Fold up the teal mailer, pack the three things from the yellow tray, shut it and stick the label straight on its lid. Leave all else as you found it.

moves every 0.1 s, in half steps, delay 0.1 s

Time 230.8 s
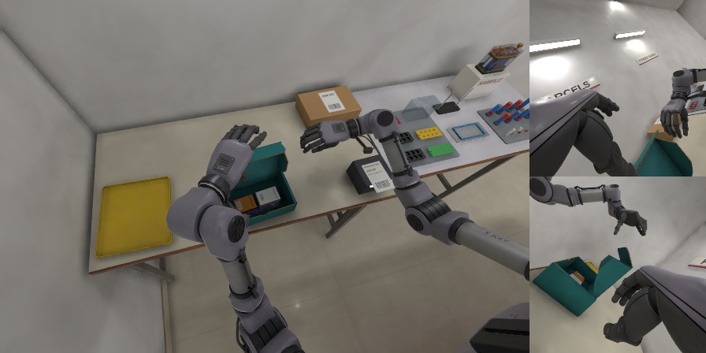C561 R547670376442581501422444472035t515520625i522568625m505572625r487573622l468565609e627661314 L498622337531573561469569434096t515512623i526395624m505393625r484394622l461401605e507660244

Rt500505500i500495500m500495500r500495500l501495500 L512490519503514500500
Rt500505500i500495500m500495500r500495500l501495500
Rt500505500i500495500m500495500r500495500l501495500 L501500499500500500500
Rt500506500i500495500m500495500r500495500l501495500
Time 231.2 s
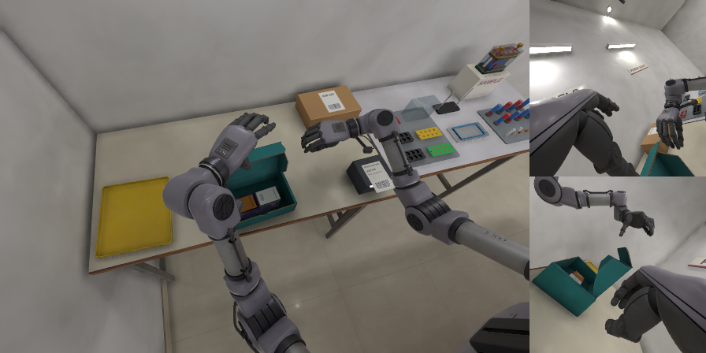C561 R547669376442581501422444472023t515526625i522561625m505566625r487567622l470559609e627661314 L502620342538572558461570440096t515512623i526395624m505393625r484394622l461401605e506655250

Rt500506500i499495500m500495500r500495500l501495500
Rt500506500i499494500m500495500r500495500
Rt500506500i499494500m500495500r500495500
R499500499t500506500m500495500r500495500
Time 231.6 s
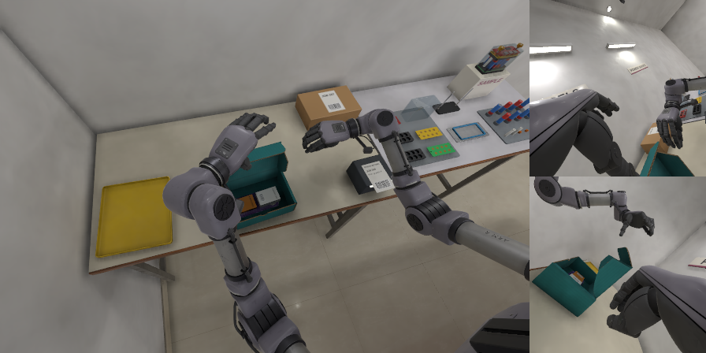C561 R547670376442581501422444472009t515533625i521555626m505560625r488561622l471553609e627661314 L502620342538572558461570440096t515512623i526395624m505393625r484394622l461401605e506655250

Rt500506500m500495500r500495500
Rt500506500m500494500r500494500
Rt500506498i500496499m500498499r500495500
Rt502518493i499490496m500495498
